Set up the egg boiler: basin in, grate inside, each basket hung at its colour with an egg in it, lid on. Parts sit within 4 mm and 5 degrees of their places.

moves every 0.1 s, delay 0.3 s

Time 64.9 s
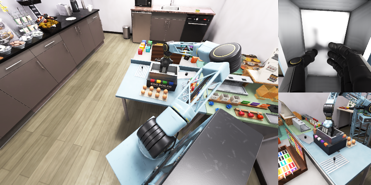C551 R562676461499600499523501597032t500464681i530520677m500520677r470520677e603571359

R501501500
R500509500
R501517499e503511505
R501522499e505514505
R501523499
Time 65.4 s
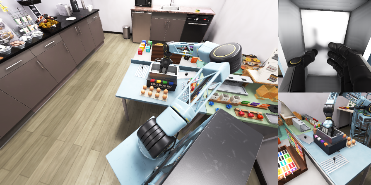C551 R562678462499600500523500597032t500464681i530520677m500520677r470520677e603572360

R501520499
R501515499
R501507499
hold
hold
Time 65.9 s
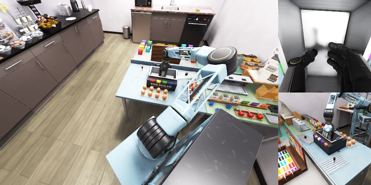C551 R562690461499600500523500597032t500464681i530520677m500520677r470520677e604578362

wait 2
R501502500
R501506501
R501506501e503508501
R501504500500501501500e504507500
hold
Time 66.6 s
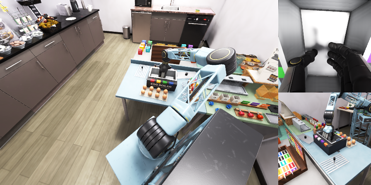C551 R562692461499600500523500597032t500464681i530520677m500520677r470520677e605579363

hold
hold
Rt500518495i500501501m500501501r500501501
Ri500498501m500498501r500498501
Ri500497501r500497501
Ri500496500m500496500r500496500
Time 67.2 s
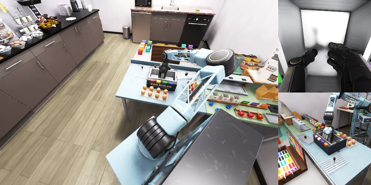C551 R562694462499600500523500597032t500464681i530520677m500520677r470520677e605580364

R499492500t500507497i500498499m500499499r500498499
R499480500t500514494i500494498m500494498r500494498
R500467499t500501500i500498500m500498500r500498500e497484492
R499459500t500503499i500499500m500499500r500499500e497482491
R496456503t500505498i500497499m500497499r500497499e494481493
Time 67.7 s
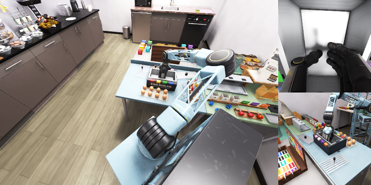C551 R562691462498600500524500597011t500483675i530517677m500517677r470517678e605578362

R491456508t500495502i500501501m500500501r500501501e489482499
R476463520501501500500r500501501e480488512
R463472533502501499500e471495526
R453486540502501499500e466504536
R451495542503501499500e463509539
